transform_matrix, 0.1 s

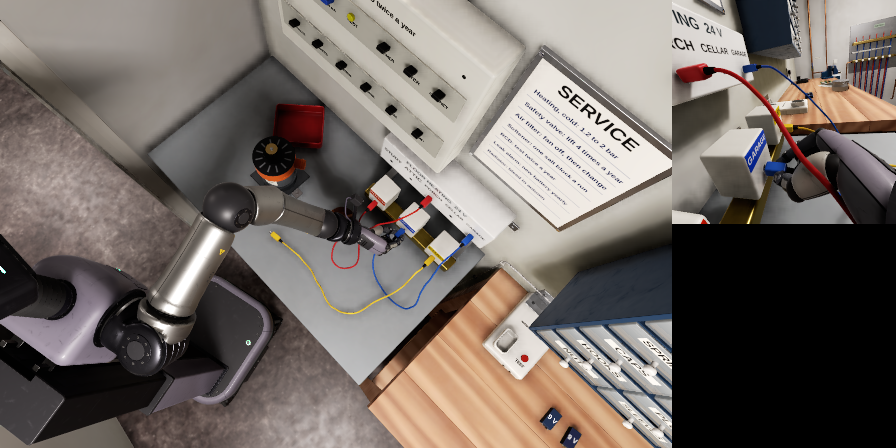R 553 -429 87, 77 -37 -53, -43 -90 0, 0, tips 7 37 101, 12 55 106, 6 37 53, -8 36 47. Base. Camera 233 -443 1154, 23 14 -96, 53 -85 1
matrix: 0.475 -0.433 0.766 0.553 -0.231 -0.901 -0.366 -0.429 0.849 -0.003 -0.528 0.087; gripper: 0.000; thumb: 0.007 0.037 0.101; index: 0.012 0.055 0.106; middle: 0.006 0.037 0.053; ring: -0.008 0.036 0.047
base: 0.000 0.000 0.000

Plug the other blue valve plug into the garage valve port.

matrix: 0.476 -0.421 0.772 0.560 -0.224 -0.907 -0.357 -0.429 0.850 -0.003 -0.526 0.088; thumb: 0.018 0.069 0.079; index: 0.023 0.010 0.077; middle: 0.006 0.037 0.054
